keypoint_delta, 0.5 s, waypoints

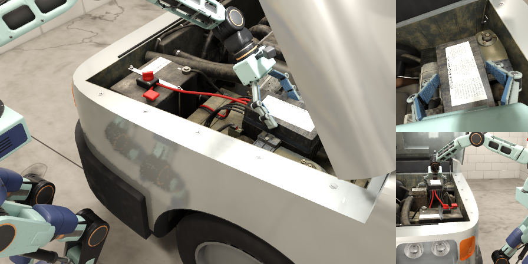R 248 665 802, 58 70 -42, -58 0 -81, 127. Camera 738, 1 68 73, 100 -2 0

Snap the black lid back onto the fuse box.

R501490501505502509492500491
